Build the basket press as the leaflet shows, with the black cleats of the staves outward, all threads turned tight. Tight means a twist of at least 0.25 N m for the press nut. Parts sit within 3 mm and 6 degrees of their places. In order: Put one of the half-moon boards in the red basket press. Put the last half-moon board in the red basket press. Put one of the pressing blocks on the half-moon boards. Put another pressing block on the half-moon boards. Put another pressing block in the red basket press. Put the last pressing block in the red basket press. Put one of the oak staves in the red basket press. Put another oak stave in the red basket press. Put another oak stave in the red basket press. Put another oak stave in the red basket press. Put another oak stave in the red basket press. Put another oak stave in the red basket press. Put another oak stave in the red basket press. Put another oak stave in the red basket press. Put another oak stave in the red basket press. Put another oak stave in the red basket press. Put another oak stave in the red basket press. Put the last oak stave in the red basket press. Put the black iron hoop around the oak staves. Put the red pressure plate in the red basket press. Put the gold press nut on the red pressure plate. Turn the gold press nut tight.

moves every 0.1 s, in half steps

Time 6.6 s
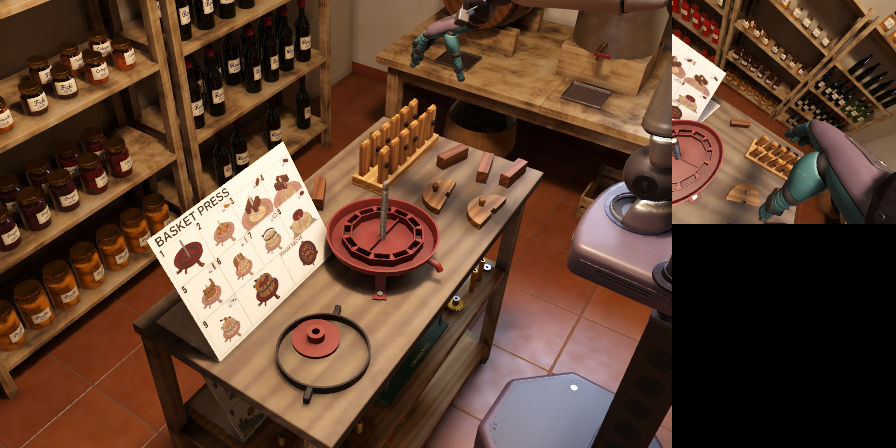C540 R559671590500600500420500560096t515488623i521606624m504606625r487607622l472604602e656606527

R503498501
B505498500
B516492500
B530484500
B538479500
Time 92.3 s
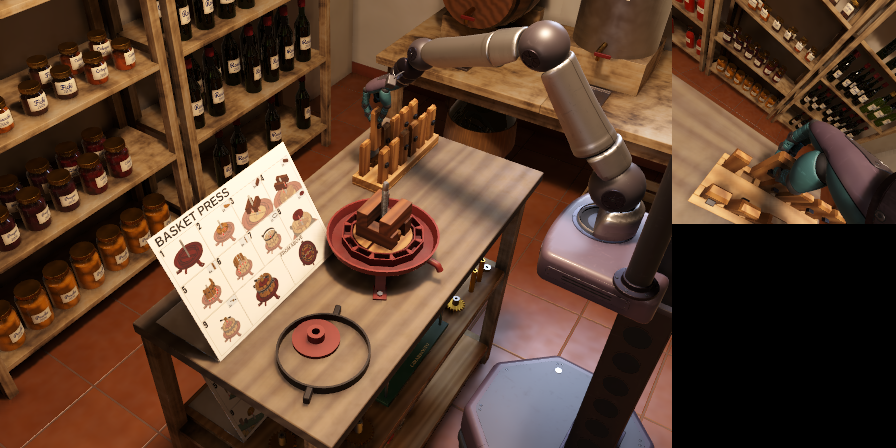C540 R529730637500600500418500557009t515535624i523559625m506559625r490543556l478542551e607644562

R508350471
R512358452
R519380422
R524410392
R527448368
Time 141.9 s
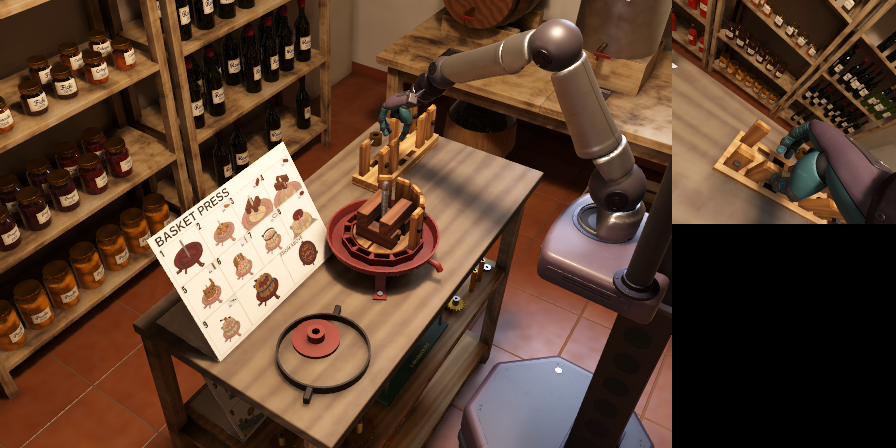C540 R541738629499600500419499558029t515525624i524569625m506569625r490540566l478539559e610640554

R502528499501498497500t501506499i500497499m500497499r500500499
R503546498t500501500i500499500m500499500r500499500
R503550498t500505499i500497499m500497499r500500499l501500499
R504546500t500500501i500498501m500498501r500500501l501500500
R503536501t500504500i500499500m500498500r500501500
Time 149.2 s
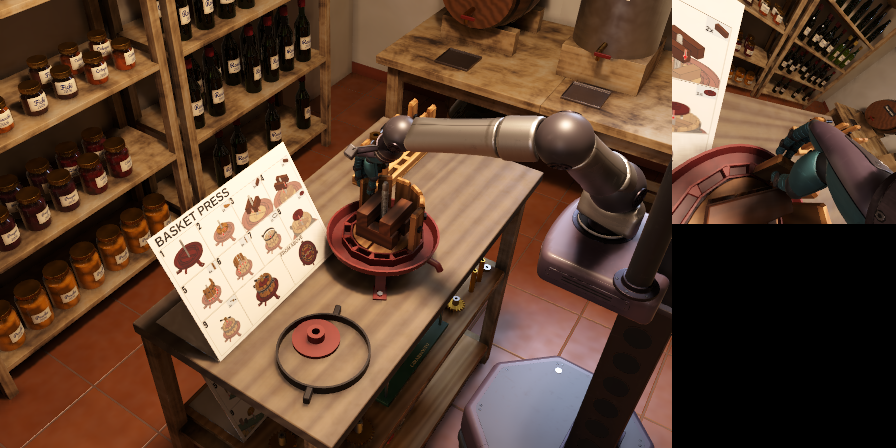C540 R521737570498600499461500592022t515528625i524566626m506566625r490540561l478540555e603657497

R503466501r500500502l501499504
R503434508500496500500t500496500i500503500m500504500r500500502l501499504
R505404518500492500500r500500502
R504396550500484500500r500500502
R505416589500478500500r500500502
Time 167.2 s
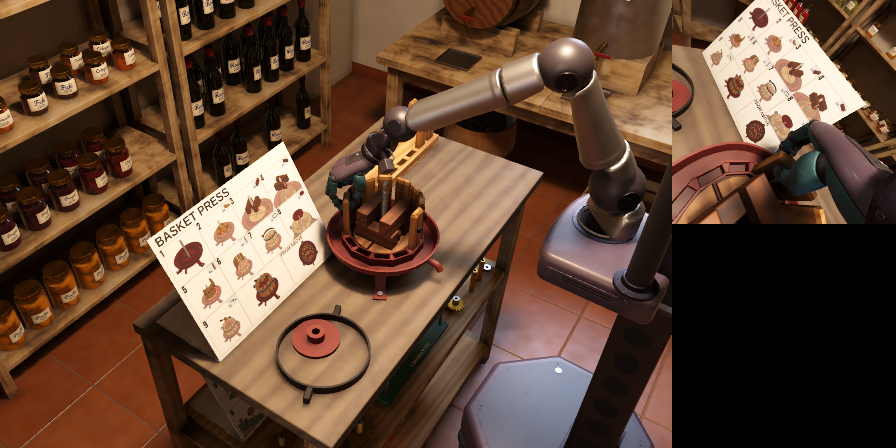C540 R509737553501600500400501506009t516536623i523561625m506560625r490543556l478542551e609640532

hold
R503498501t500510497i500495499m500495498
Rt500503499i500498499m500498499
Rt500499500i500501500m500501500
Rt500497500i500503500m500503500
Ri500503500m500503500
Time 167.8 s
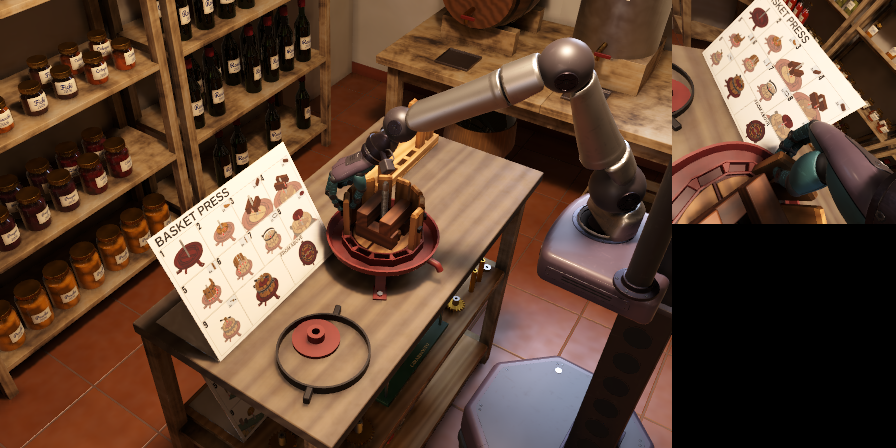C540 R509737553501600500400501506013t515534624i523562625m506562625r490543556l478542551e609640532

hold
Rt500498500r500499502l500499502
Rt500497500m500501500r500496504l500499504
R503494501t500492500i500505500m500505500r500499505l500499503
R503474501r500499503l501499505
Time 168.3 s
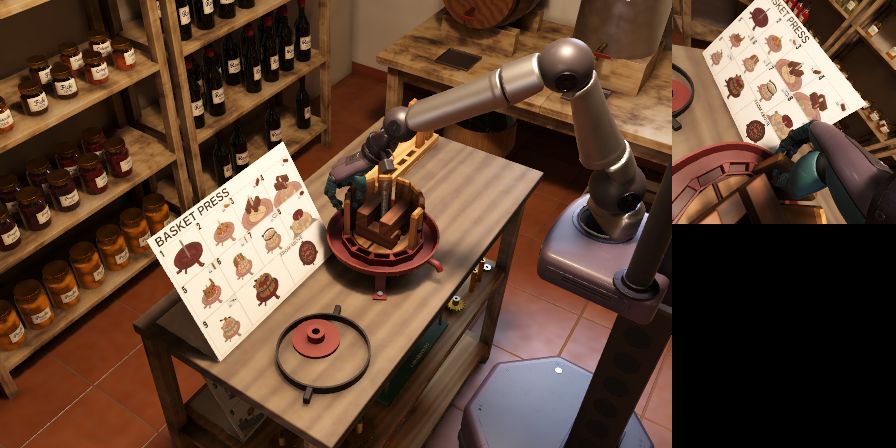C540 R509737553501600500400501506020t515530624i523565625m506565625r490541559l478540554e609640532

R505446504t500495500r500501505
R515414524501504502500t500498501l501499504
R529398553501508502500
R548410590501512502500r500500502
R564436618498516501500l500500501
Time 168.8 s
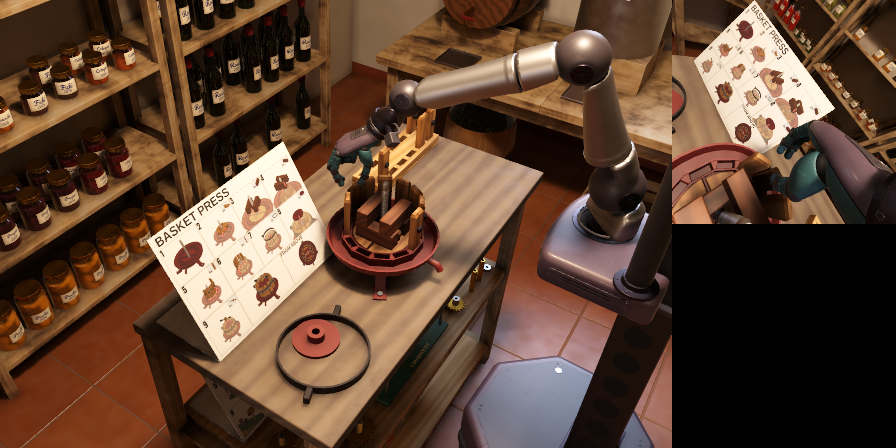C540 R512722559500600500400500509029t515525624i523569625m506569625r490541564l479539559e617635533

R574466638500518500500r500499501
R577482646500520500500r500499501e526488533
R578492647500520500500e516492532
R578498647500522500500
R577500646500522500500
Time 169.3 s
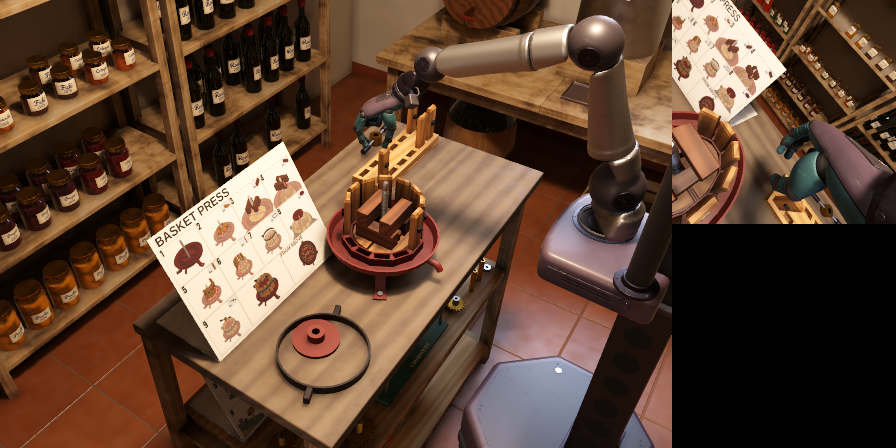C540 R526717586500600500402500522029t515525625i523569625m506569625r490540566l479539560e623632540

R578500647500522500500
R578498647500522500500
R579498646500522500500
R579500646500524500500e484512546
R579502646500524500500e479518549
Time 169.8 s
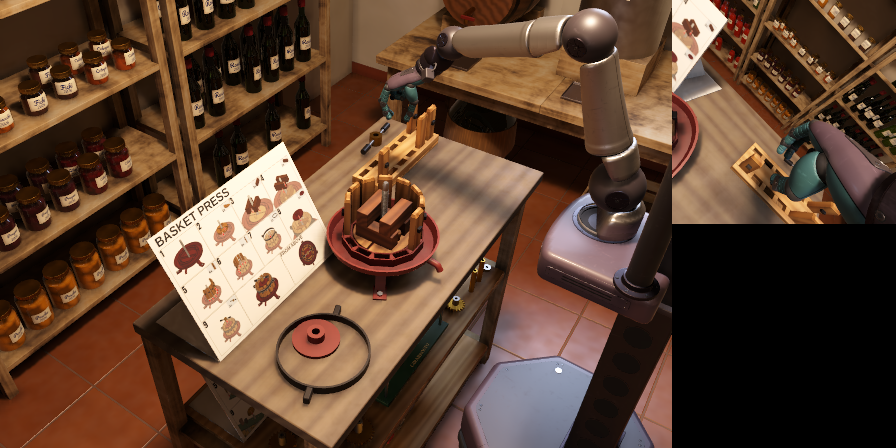C540 R543717621500600500408500539029t515525625i523569625m506569625r490540566l479539560e622633550

R577508646500522500500e475522557
R576514644501520502500e474526567
R572534639501520502500
R569554629501518502500
R556576602500516500500
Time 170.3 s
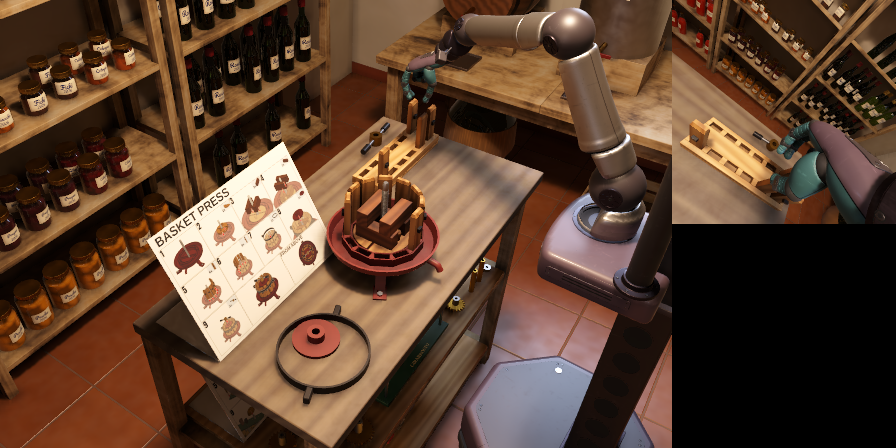C540 R557721648499600499414500551029t515525625i523569625m506569625r490540566l479539560e617639564

R540586574500512500500
R523580540500510500500
R512564519
R505538504
hold
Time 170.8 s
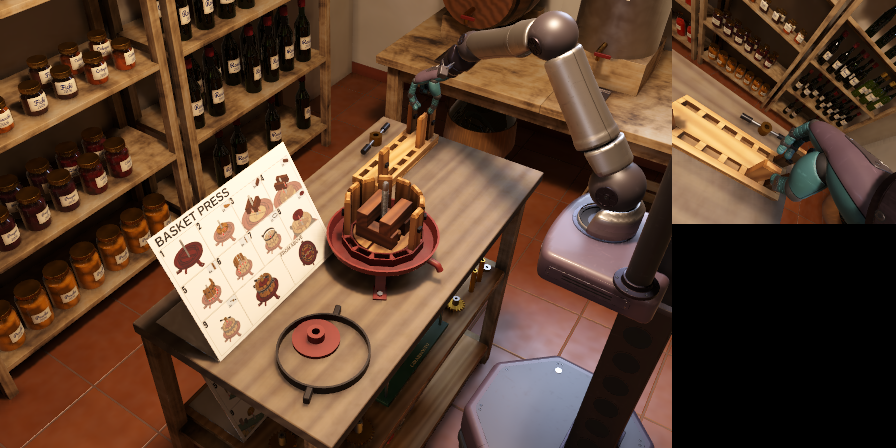C540 R564737661500600499418500558029t515525625i523569625m506569625r490540566l479539560e614645574

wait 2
R502498499
hold
R502506499t500504499
R502518499t501509498i500497499m500497499r500500499l500500499
R502536499502500499500t500504499i501500500m500499500r499500500l501500500
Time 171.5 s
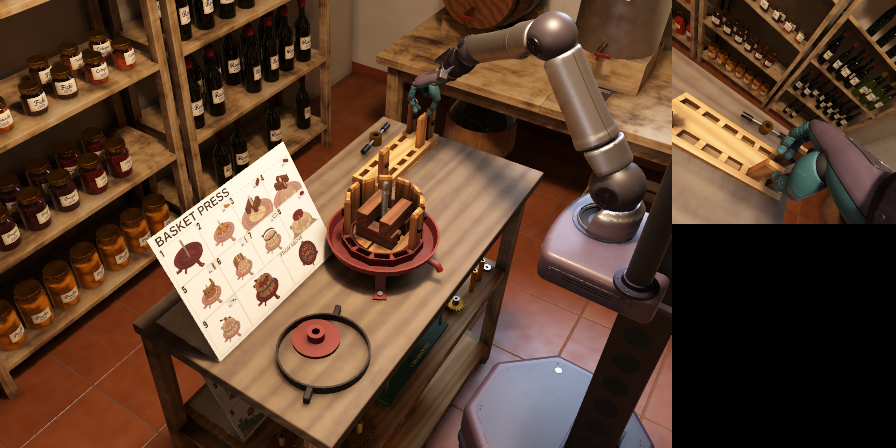C540 R564739661499600500418500558025t515528624i523568625m506568625r490540566l479539560e614645575

R502546499t500507498i500497499m500497499r500500498l500500498
R502548499t499498501i500498501m500498501r500500501l500500501
R500540500t500496501i500502501m500501501
R500528500t500501500i500500501m500499500r500500501l501500500
Rt500498501m500500501l501500500
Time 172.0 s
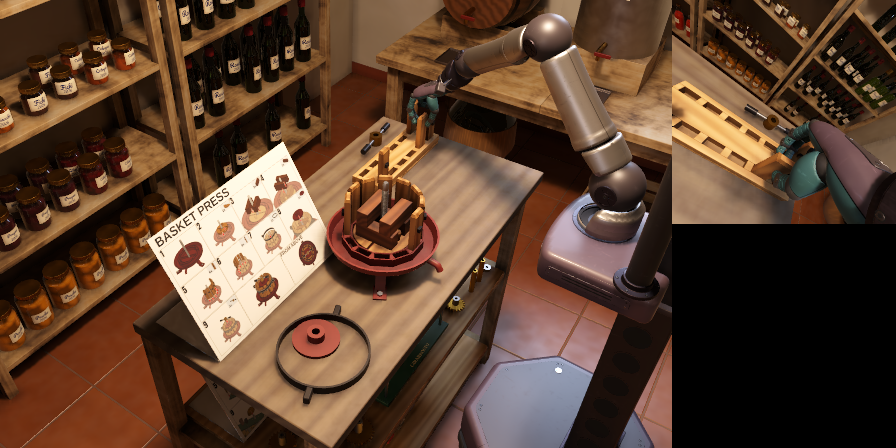C540 R564748661500600500418500558023t515529624i524568625m506567625r490540566l479539560e613648578

Rt500505499i500496499m500496499r500500499l500500499
Rt501510497i499493498m500494498r500500497l500500497
Rt500503500i500495500m500495500r500500501l500500501
Rm500497501r500500501l500500501
Rt500496501i500502500m500501500
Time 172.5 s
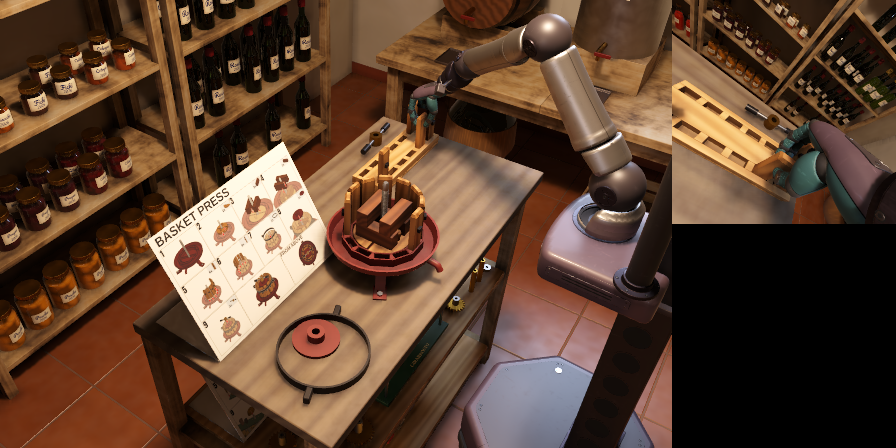C540 R564749661500600500418500558013t515533624i524562625m506561625r490540566l479539560e613648579

Rt500505498i500500499m500499498r500500498l500500499
Rt501515496i499494498m500493497r500500497l501500497
Rt501516495i499492498r500500497
Rm499492498r500500497l501501497
Rt501512496r500500497
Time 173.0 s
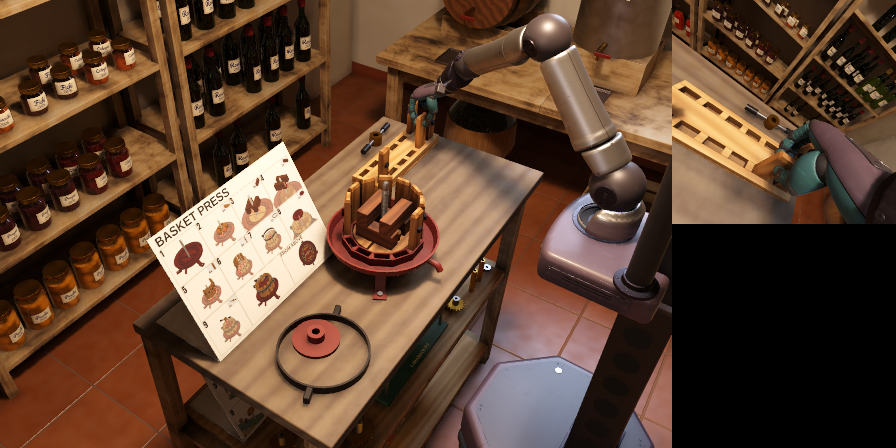C540 R564749661500600500418500558009t515536623i523561624m506560625r490540562l479540556e613648579

Rl501500498
Rr500500497l500500498
Rl500500498
hold
Rr500501498l500501498
hold
R503486498501498502500
R503464498r499501499l500501499e501490483
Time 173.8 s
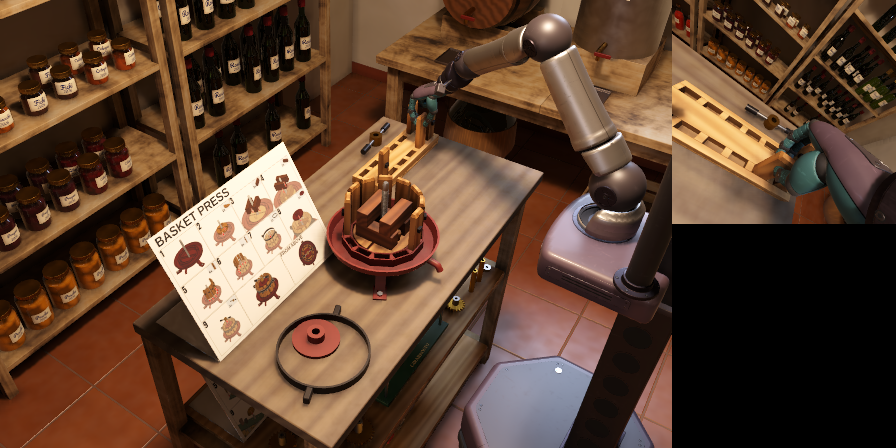C540 R564749661500600500418500558009t515536623i523561624m506560625r491541557l479541552e613648579

R503428498
R503394498
R502364499500498500500m500493497r500501499
R502348496500492500500
R498344489499486498500
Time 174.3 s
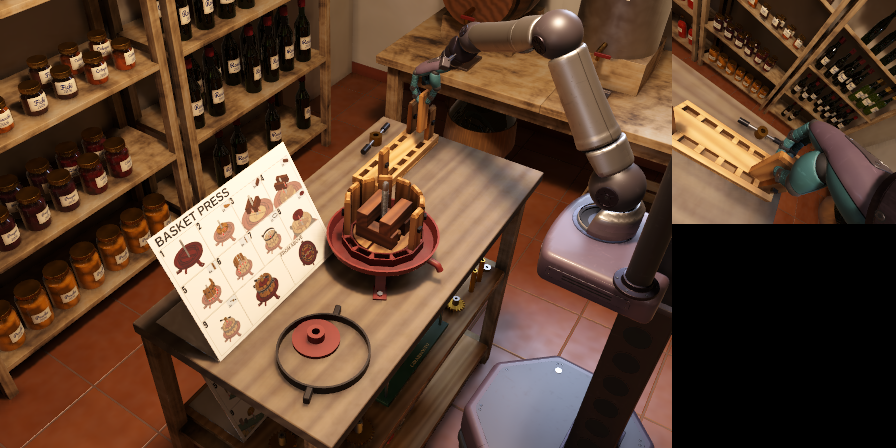C540 R564730661499600501418499557009t515536623i523561624m506560625r490542556l478542551e616642571

R494344480499482498500e522476467
R487352461499478498500e521476463
R475366435500474500500
R461398406500472500500
R451436382500470500500
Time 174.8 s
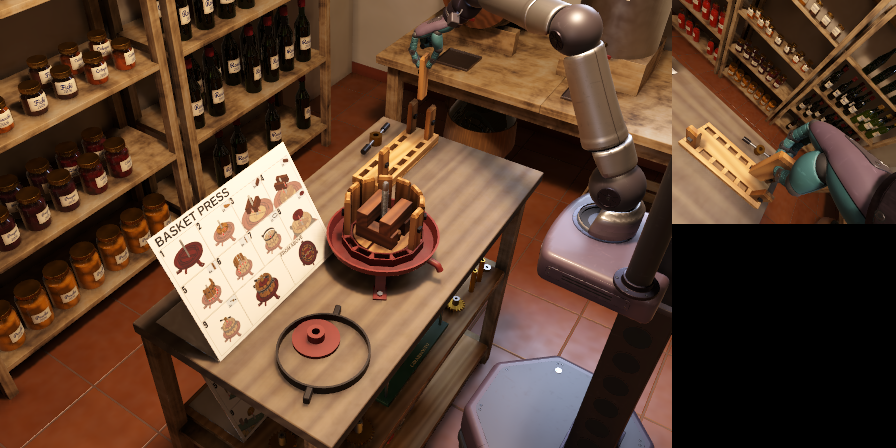C540 R561700653500600501410500544009t515536623i523561624m506560625r490542556l478542551e622636562

R443470366499468498500
R439490356499466498500
R438498355499466498500
R438500355500466500500
R441500355500466500500
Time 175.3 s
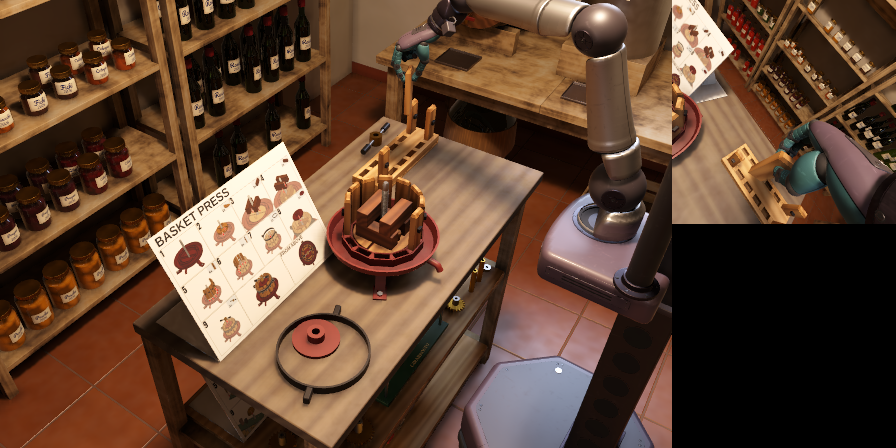C540 R547694622501600501402500519009t515536623i523561624m506560625r490542556l478542551e628631551

R441500355500464500500e512492464
R439500356499464498500
R439500356499464498500
R439500356499466498500
R441498355498466501500
